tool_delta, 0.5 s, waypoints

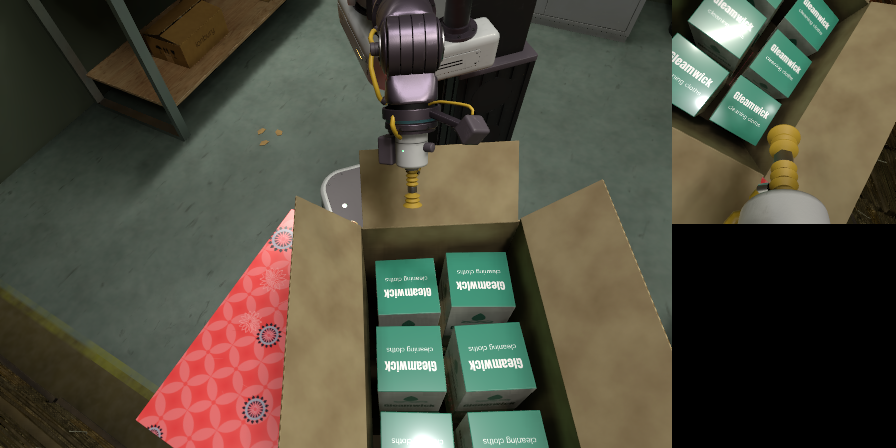R 53 489 349, -1 81 -58, -59 -47 -65, 40. Camera 1662, -8 83 55, 100 10 0

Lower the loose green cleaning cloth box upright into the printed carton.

R507509476492505500500
